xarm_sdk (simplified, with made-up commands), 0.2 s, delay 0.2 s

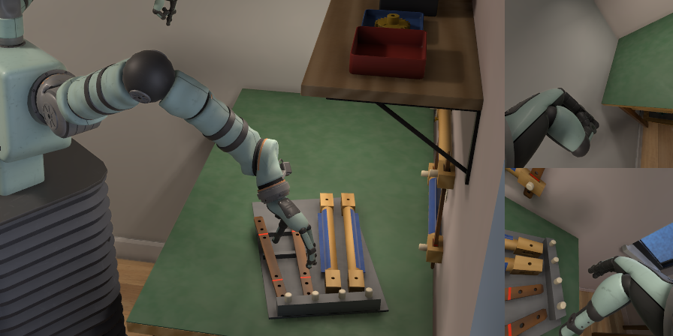R 270 -675 149, -7 1 -100, 5 -100 -1, 81, tips 13 -10 103, 20 89 104, 6 90 105. L 554 157 321, 0 0 -100, -100 0 0, 0, tips 18 -37 68, 15 -39 104, 5 -37 63. Base. Camera -552 -1535 1084, 54 65 -53, 76 -64 -1
right.set_servo_cartesian([269.8, -674.6, 148.9, -179.5, 3.8, 2.7])
right.set_gripper_position(850)
right.move_thumb(12.7, -10.4, 103.3)
right.move_index(19.8, 89.1, 104.2)
right.move_middle(5.6, 89.7, 105.3)
left.set_servo_cartesian([554.2, 157.0, 321.2, 179.9, 0.0, -89.9])
left.set_gripper_position(0)
left.move_thumb(18.2, -36.8, 67.9)
left.move_index(14.6, -39.4, 104.4)
left.move_middle(5.2, -36.7, 62.7)
base.move(0.0, 0.0, 0.0)

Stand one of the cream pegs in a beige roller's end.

right.set_servo_cartesian([249.0, -684.9, 154.3, -179.8, 0.3, -6.6])
right.move_thumb(12.6, -10.3, 103.3)
left.set_servo_cartesian([554.2, 156.9, 321.3, 179.9, 0.0, -89.9])
left.move_thumb(18.4, -37.7, 68.3)
left.move_index(14.3, -40.6, 104.7)
left.move_middle(5.1, -36.4, 62.9)
